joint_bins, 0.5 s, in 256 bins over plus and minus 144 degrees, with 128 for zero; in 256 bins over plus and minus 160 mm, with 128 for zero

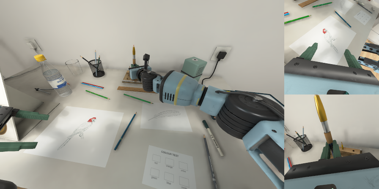R joints 122 2 -94 62 -4 -30 -85, 785 124 104, 86 50 -10, 50 -86 -2, 10. L joints 101 117 -69 133 -38 50 -67, 360 355 81, 34 -69 -65, -89 -45 1, 88. Torso joints 207. Base. Camera 258 10 368, 73 9 -68, 12 -99 0

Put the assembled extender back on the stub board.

128 128 128 127 127 129 128 0 128 128 128 128 128 128 128 204 128 128 128 128
